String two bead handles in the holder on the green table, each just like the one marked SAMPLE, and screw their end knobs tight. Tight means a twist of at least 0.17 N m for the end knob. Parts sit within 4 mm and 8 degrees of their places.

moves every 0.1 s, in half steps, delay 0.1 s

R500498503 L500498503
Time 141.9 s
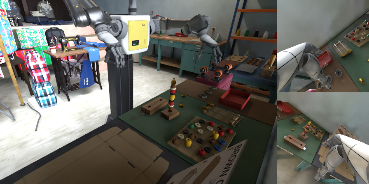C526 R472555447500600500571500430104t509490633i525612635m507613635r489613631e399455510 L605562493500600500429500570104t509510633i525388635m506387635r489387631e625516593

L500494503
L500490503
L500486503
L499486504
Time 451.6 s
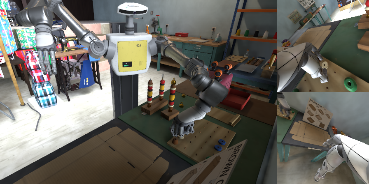C526 R407555424500600500535500406104t509490633i525612635m507613635r489613631e369483526 L550619389499600500596501530020t515475622i517424623m507453580r489456571e586572480

hold
hold
hold
Lt500499500i500501500
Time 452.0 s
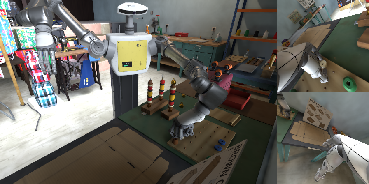C526 R407555424500600500535500406104t509490633i525612635m507613635r489613631e369483526 L550621389499600499596501530021t516475622i517424623m507453580r489456571e585573480

Lt501495500i501504500
hold
hold
L502504505t501496501i500504501
Lt501496501
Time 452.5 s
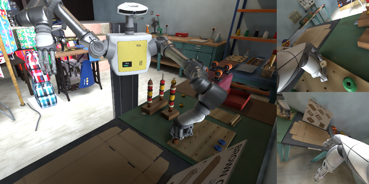C526 R407555424500600500535500406104t509490633i525612635m507613635r489613631e369483526 L550622389499600499596501530015t516471622i518427623m507453580r489456571e585573480

Li500504501
Lt500499500i500501500
L501504503t500499499i500501499m500500498r500500498
L503494504t500497499i500503499m500500497r500500497
L503480504m500500496
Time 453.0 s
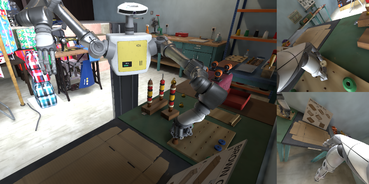C526 R407555424500600500535500406104t509490633i525612635m507613635r489613631e369483526 L550621389499600499596501530013t516469622i518428624m507453580r489456571e585573480

L501472503r500499498
L499472502
L493478497
L485482486
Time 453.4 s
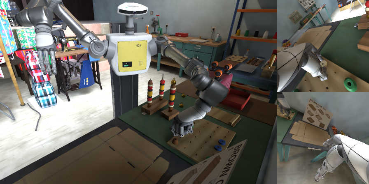C526 R407555424500600500535500406104t509490633i525612635m507613635r489613631e369483526 L550618389499600499596501530012t516469622i518428623m507453576r489456568e586572480

L475488474
L468492469
L471496473
L477498478
